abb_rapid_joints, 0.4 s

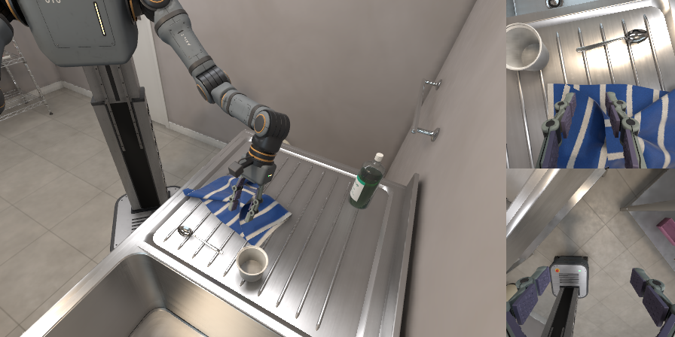R joints 56 0 60 0 -116 0, 642 -216 166, 0 0 -100, 0 -100 0, 106. L joints 38 26 62 44 -91 -65, 628 349 59, 24 -35 -91, -82 -57 0, 43. Torso joints 794. Camera 1059 226 601, -71 24 -67, 28 96 5
T_ROB_R: MoveAbsJ [56.5,0.0,59.5,0.0,-115.9,0.0], vmax, fine, tool0;
T_ROB_R: g_MoveTo 106.0;
T_ROB_L: MoveAbsJ [37.9,26.2,61.8,44.0,-91.4,-64.9], vmax, fine, tool0;
T_ROB_L: g_MoveTo 43.0;
Set_torso [794.3];

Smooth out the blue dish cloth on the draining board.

T_ROB_R: MoveAbsJ [56.4,0.0,59.6,0.0,-115.9,0.0], vmax, fine, tool0;
T_ROB_L: MoveAbsJ [37.7,23.7,57.1,41.7,-86.4,-69.4], vmax, fine, tool0;
T_ROB_L: g_MoveTo 48.0;
